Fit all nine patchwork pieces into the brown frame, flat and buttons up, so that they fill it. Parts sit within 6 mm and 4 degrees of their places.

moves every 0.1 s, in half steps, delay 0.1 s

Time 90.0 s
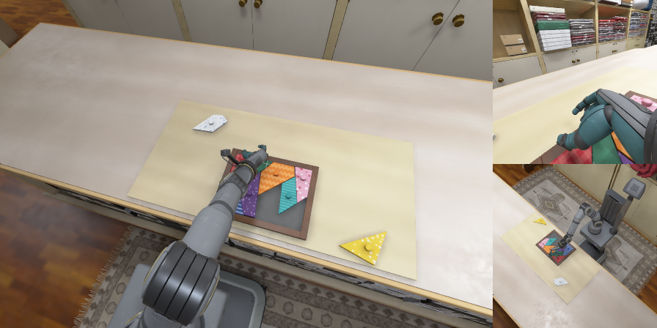C562 R491666356469560574593501538027t513512605i512567605m506537562e475590251

R445506570505456503500
R444506568505456503500
R446506568505456503500
R447504570505456503500
R447504570505456503500
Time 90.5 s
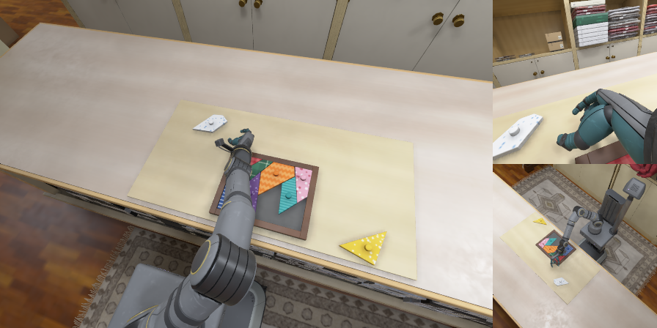C562 R477667371444557560574501567027t513512605i512567605m506537562e487606257

R447504570505458503500
R452506563505462503500
R460506553502468502500
R472506537502476502500
R482504523502484502500
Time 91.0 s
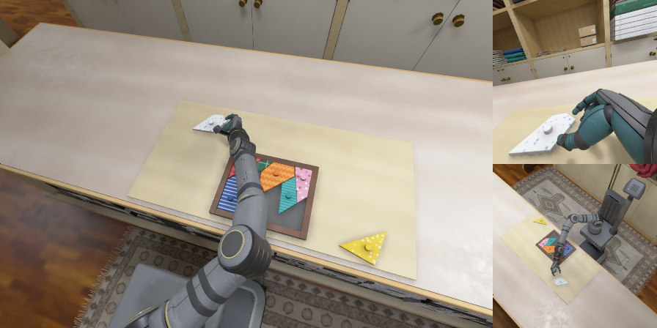C562 R466667385428555542550501586027t513512605i512567605m506537562e490626266

R490504512
hold
R498502500
hold
hold
R485510507t500503500i500497500
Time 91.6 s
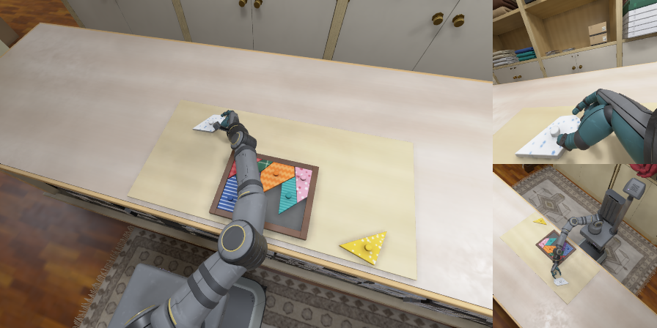C562 R464667387425554538546500589027t513512605i512567605m506537562e489629268

R468522515t500505500i500495500
R459532521i500495500
R459534523t500505500i500495500
R468532517t500505500i500495500
R479524510t500505500i500495500
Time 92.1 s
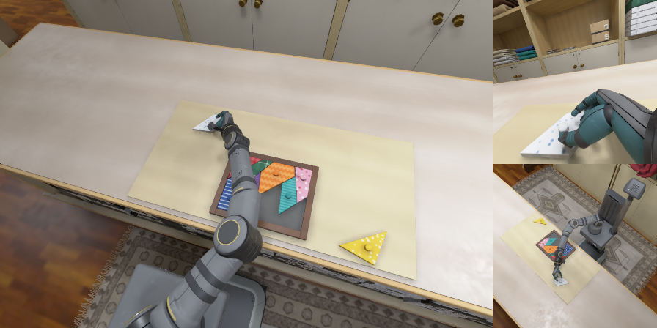C562 R457673391425554538546500589019t513518605i513561605m506537562e485632273

R490514504t500505500i500495500
Rt500505500i500495500
Rt499505500i500495500
Rt500505500i501494500
Rt500506500i501494500
